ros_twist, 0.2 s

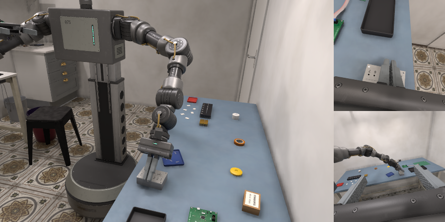R 435 -72 439, 16 98 -7, 98 -15 11, 110. L 685 555 46, 71 -6 -71, -9 -100 0, 4. Camera 1260 738 549, -89 -20 -40, -24 97 4

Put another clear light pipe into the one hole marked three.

right_twist: {linear: {x: 0.000, y: 0.000, z: 0.000}, angular: {x: 0.00, y: 0.00, z: 0.00}}
right_gripper: {position: 0.110}
left_twist: {linear: {x: -0.006, y: 0.000, z: 0.001}, angular: {x: 0.00, y: 0.00, z: 0.00}}
left_gripper: {position: 0.006}
